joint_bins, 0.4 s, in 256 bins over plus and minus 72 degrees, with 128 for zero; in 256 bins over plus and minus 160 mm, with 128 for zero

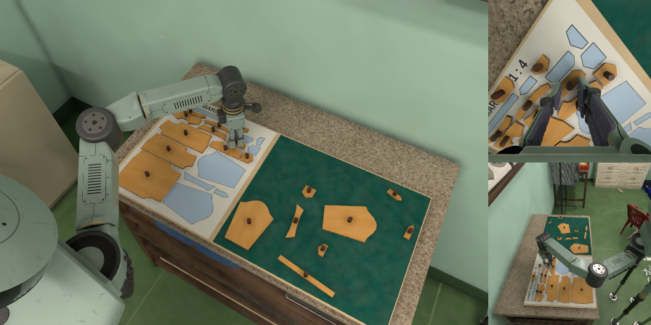R joints -50 103 90 86 77 91 5, 790 68 43, 0 0 -100, -65 -76 0, 28. Torso joints 619. Base. Camera 209 -412 1042, 44 33 -84, 59 -81 -2

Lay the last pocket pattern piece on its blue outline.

132 132 125 128 124 131 125 59 128 128 128 128
